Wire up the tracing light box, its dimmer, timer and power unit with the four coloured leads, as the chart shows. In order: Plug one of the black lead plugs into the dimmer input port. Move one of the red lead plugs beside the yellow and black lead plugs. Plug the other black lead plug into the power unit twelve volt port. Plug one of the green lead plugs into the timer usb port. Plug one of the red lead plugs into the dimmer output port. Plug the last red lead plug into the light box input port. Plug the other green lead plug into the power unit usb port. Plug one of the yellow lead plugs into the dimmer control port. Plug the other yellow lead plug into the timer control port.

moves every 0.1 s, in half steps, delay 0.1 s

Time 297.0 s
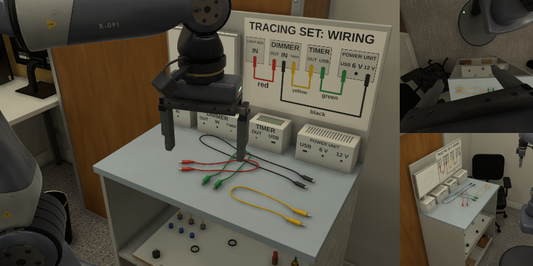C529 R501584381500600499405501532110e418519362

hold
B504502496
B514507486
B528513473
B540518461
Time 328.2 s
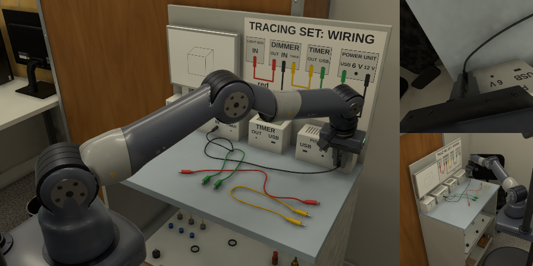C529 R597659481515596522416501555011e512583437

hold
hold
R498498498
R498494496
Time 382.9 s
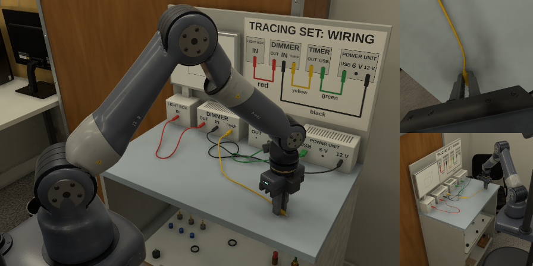C529 R547668442500600500580500559011e493546424

R498452502500498500500
R497434512500488500500
R493434529500476500500
R488450558500454500500
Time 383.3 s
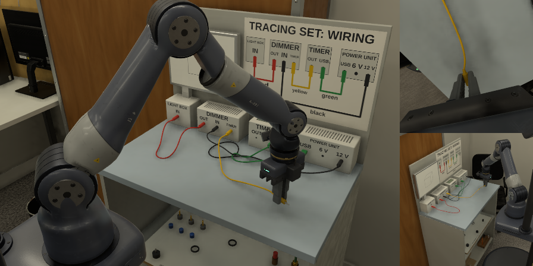C529 R547656445500600500575500566011e487541424

R483470582500434500500
R480482595500426500500
R480488597502424500500
R480492595502422500500
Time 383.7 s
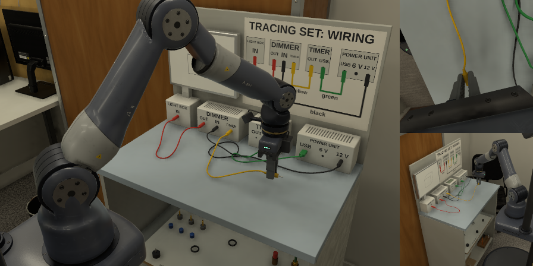C529 R543651465501600499531500595011e483541432

R480496597500420500500
R480500597500422500500
R481504599502422500500
R480510595502422500500
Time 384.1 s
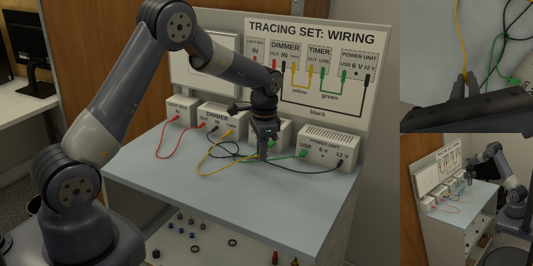C529 R539651486501600499472501596011e482546443

R482514594502422500500
R482514591502426500500
R483514584502432500500
R487510562502450500500
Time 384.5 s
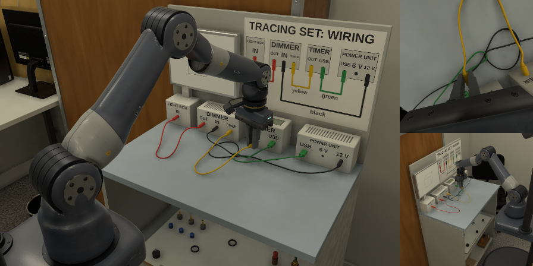C529 R536654506500600500426500567011e482554454

R490506541502466500500
R496502519500482500500
R498500504
hold
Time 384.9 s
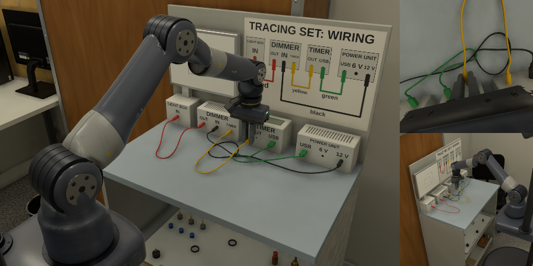C529 R534656512500600500416500554011e482557457

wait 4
R500498496
hold
R500498498
hold
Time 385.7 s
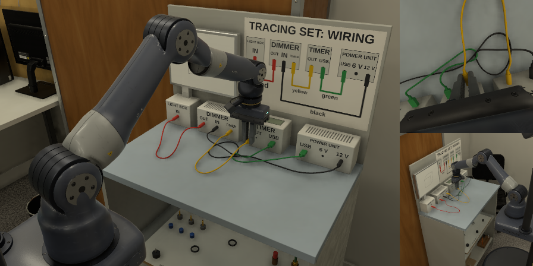C529 R535655512500600500416500554011e482557457

R500500500
R505512508
R512522517502500498500
R514518521
R512508519
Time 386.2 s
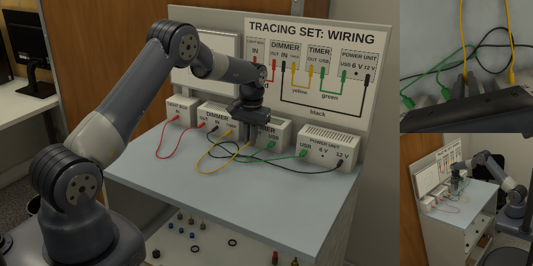C529 R537659515501600501416501554011e484561460

R510500517
R510498515
R509498513
R512498517
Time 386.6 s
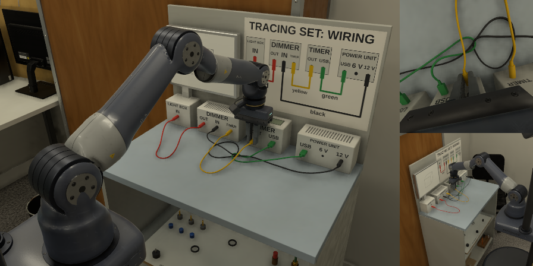C529 R539659518501600500416501554011e485565462

R512498517
R512498519
R510498515
hold
